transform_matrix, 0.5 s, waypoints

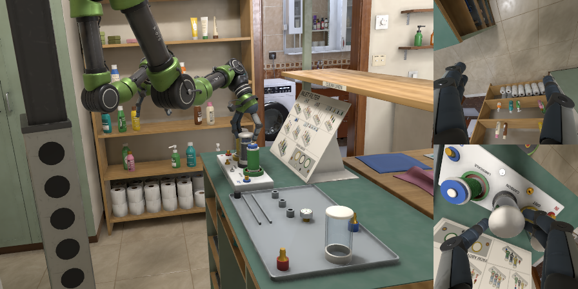R 540 -11 1009, -1 4 -100, -31 95 4, 54, tips 0 -36 145, 12 36 147, -12 35 147. L 344 462 1051, 17 10 -98, -78 62 -7, 126, tips 0 75 145, 12 -74 147, -12 -74 147. Base. Camera -161 -1171 1345, 43 86 -26, 89 -46 -5
right matrix: -0.952 -0.307 -0.008 0.540 -0.307 0.951 0.041 -0.011 -0.005 0.041 -0.999 1.009; gripper: 0.054; thumb: 0.000 -0.036 0.145; index: 0.012 0.036 0.147; middle: -0.012 0.035 0.147
left matrix: -0.599 -0.783 0.166 0.344 -0.780 0.618 0.100 0.462 -0.181 -0.069 -0.981 1.051; gripper: 0.126; thumb: 0.000 0.075 0.145; index: 0.012 -0.074 0.147; middle: -0.012 -0.074 0.147
base: 0.000 0.000 0.000

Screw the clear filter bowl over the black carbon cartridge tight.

right matrix: -0.097 -0.994 -0.045 0.540 -0.995 0.097 0.007 -0.009 -0.003 0.046 -0.999 1.009; gripper: 0.058; thumb: 0.000 -0.038 0.145; index: 0.012 0.037 0.147; middle: -0.012 0.037 0.147
left matrix: -0.599 -0.783 0.165 0.344 -0.780 0.618 0.101 0.462 -0.181 -0.068 -0.981 1.051
